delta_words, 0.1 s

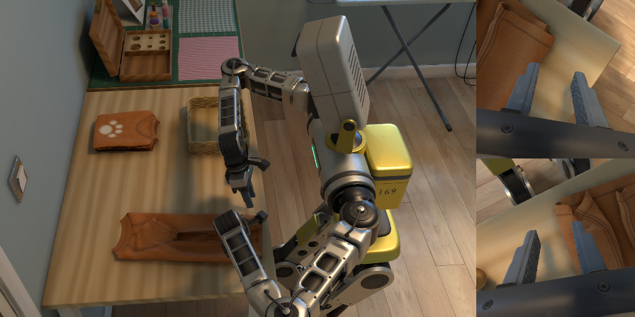R 40 1199 989, 29 94 -18, -15 -14 -98, 36. L 28 1195 780, 24 95 19, 39 8 -92, 37. Base. Camera 1271, 0 72 69, 100 0 0

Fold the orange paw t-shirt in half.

R right 2 down 4 near 5 tipnear 1 ccw 3 L right 7 down 6 away 9 tipaway 3 cw 8
